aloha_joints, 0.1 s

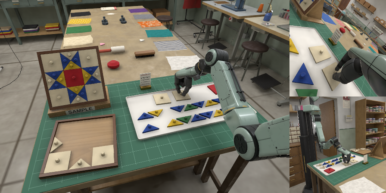R joints 39 22 93 19 -83 -30, 603 -318 32, 0 0 -100, 99 -11 0, 1, tips 19 41 150, 21 71 151, 8 53 89, -13 48 79. Torso joints 653. Base. Camera 245 339 583, 53 -57 -63, -73 -69 0
[0.683, 0.386, 1.620, 0.336, -1.447, -0.520, 0.01, 0.019, 0.041, 0.150, 0.021, 0.071, 0.151, 0.008, 0.053, 0.089, -0.013, 0.048, 0.079, 0.653, 0.000, 0.000, 0.000]

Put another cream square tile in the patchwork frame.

[0.683, 0.386, 1.620, 0.336, -1.447, -0.520, 0.00, 0.019, 0.048, 0.147, 0.022, 0.064, 0.148, 0.008, 0.053, 0.086, -0.013, 0.048, 0.077, 0.653, 0.000, 0.000, 0.000]
